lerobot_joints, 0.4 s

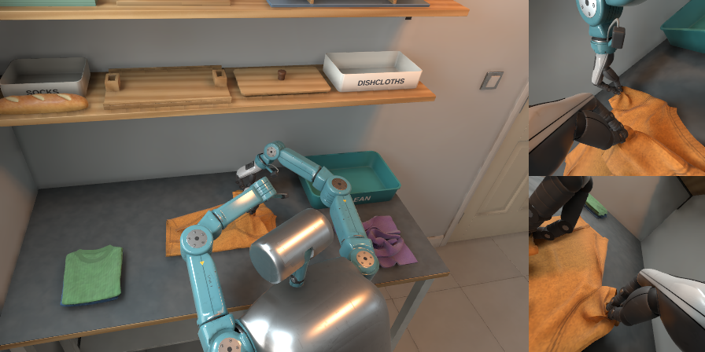R joints 120 33 -87 55 112 -68 -35, 732 -211 864, 1 0 -100, 58 81 0, 0, tips 13 42 124, 22 47 125, 2 50 125. L joints 129 -9 -85 74 70 -85 72, 588 -142 903, -1 0 -100, -98 20 1, 0, tips 12 -43 124, 21 -44 123, 3 -51 126. Torso joints 79. Base. Camera -243 492 1950, 59 -48 -64, -59 -81 7
{"right_j1.pos": 120.0, "right_j2.pos": 33.2, "right_j3.pos": -87.3, "right_j4.pos": 55.2, "right_j5.pos": 111.7, "right_j6.pos": -68.1, "right_j7.pos": -34.6, "right_grip.pos": 0, "right_thumb_x.pos": 12.6, "right_thumb_y.pos": 42.4, "right_thumb_z.pos": 124.2, "right_index_x.pos": 21.8, "right_index_y.pos": 47.3, "right_index_z.pos": 124.7, "right_middle_x.pos": 1.6, "right_middle_y.pos": 49.8, "right_middle_z.pos": 125.1, "left_j1.pos": 128.5, "left_j2.pos": -8.8, "left_j3.pos": -85.3, "left_j4.pos": 73.8, "left_j5.pos": 70.4, "left_j6.pos": -84.8, "left_j7.pos": 72.3, "left_grip.pos": 0, "left_thumb_x.pos": 12.3, "left_thumb_y.pos": -43.5, "left_thumb_z.pos": 123.9, "left_index_x.pos": 21.1, "left_index_y.pos": -43.9, "left_index_z.pos": 123.4, "left_middle_x.pos": 2.5, "left_middle_y.pos": -51.5, "left_middle_z.pos": 126.5, "t1.pos": 79.1, "forward.pos": 0.0, "left.pos": 0.0, "turn_left.pos": 0.0}

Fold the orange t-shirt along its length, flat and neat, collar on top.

{"right_j1.pos": 119.9, "right_j2.pos": 33.1, "right_j3.pos": -87.4, "right_j4.pos": 55.0, "right_j5.pos": 111.7, "right_j6.pos": -68.1, "right_j7.pos": -34.7, "right_grip.pos": 0, "right_thumb_x.pos": 19.4, "right_thumb_y.pos": 76.7, "right_thumb_z.pos": 106.0, "right_index_x.pos": 17.4, "right_index_y.pos": 24.5, "right_index_z.pos": 112.4, "right_middle_x.pos": 5.2, "right_middle_y.pos": 38.5, "right_middle_z.pos": 119.2, "left_j1.pos": 133.3, "left_j2.pos": -6.7, "left_j3.pos": -86.5, "left_j4.pos": 78.3, "left_j5.pos": 75.5, "left_j6.pos": -85.0, "left_j7.pos": 75.0, "left_grip.pos": 0, "left_thumb_x.pos": 19.4, "left_thumb_y.pos": -76.6, "left_thumb_z.pos": 106.1, "left_index_x.pos": 17.8, "left_index_y.pos": -25.4, "left_index_z.pos": 112.5, "left_middle_x.pos": 5.1, "left_middle_y.pos": -37.2, "left_middle_z.pos": 118.7, "t1.pos": 79.4, "forward.pos": -0.1, "left.pos": -0.2, "turn_left.pos": 0.0}
